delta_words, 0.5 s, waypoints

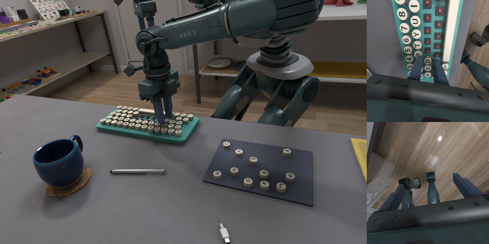R -157 198 984, 0 100 0, -41 0 91, 110. L -87 343 598, 0 100 0, 60 0 80, 24. Base. Camera 385, -5 52 85, 99 10 0

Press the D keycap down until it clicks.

L up 3 cw 1 close 2 B500500500
